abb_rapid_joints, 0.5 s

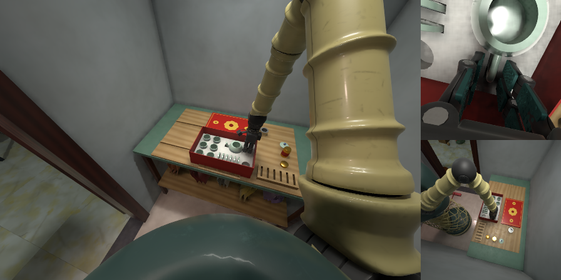R joints 135 11 -12 120 4 -15 -78, 603 -375 83, 0 0 -100, 85 -53 0, 30. Torso joints 644. Base. Head -14 47. Camera 128 -20 732, 67 -17 -73, -25 -97 0
MoveAbsJ [135.4,10.7,-11.9,119.6,4.0,-15.1,-77.7], vmax, fine, tool0;
g_MoveTo 29.9;
Set_torso [643.7];
Set_base [0.0,0.0,0.0];
Set_head [-14.3,46.6];

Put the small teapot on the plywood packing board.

MoveAbsJ [135.5,10.8,-12.0,119.6,3.9,-15.0,-77.8], vmax, fine, tool0;
g_MoveTo 0.0;
Set_base [0.1,0.0,0.0];
Set_head [-14.1,46.6];
